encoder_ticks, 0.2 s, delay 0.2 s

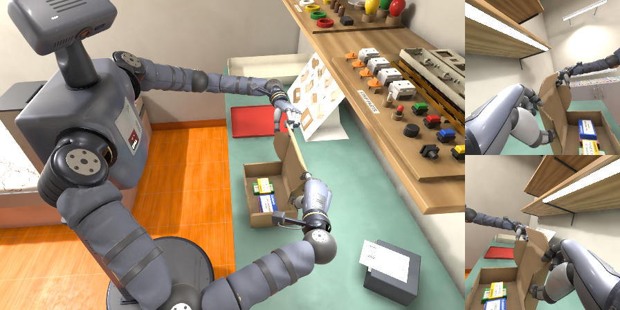R joints 49 42 -51 77 138 -56 -57, 572 -109 1039, -13 74 -65, 48 63 61, 33, tips 15 13 124, 15 79 126, 6 44 74, -10 40 66, -22 39 59. L joints 50 42 -49 71 139 -64 -59, 577 138 1041, -16 -74 -66, -46 65 -61, 34, tips 15 -14 125, 14 -81 126, 6 -44 74, -10 -40 66, -22 -39 60. Torso joints 763. Base. Camera 379 -629 1664, 2 74 -68, 100 -6 -4
2600,2525,1469,2920,3620,1412,1403,33,15,13,124,15,79,126,6,44,74,-10,40,66,-22,39,59,2614,2522,1487,2854,3630,1325,1381,34,15,-14,125,14,-81,126,6,-44,74,-10,-40,66,-22,-39,60,763,0,0,2048

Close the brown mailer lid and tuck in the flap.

2440,2516,1583,3011,3658,1559,1442,35,18,13,124,14,81,125,6,44,73,-10,40,66,-21,39,58,2449,2514,1620,2947,3662,1456,1437,36,19,-12,125,13,-83,126,6,-44,75,-10,-40,67,-21,-39,60,763,0,0,2048
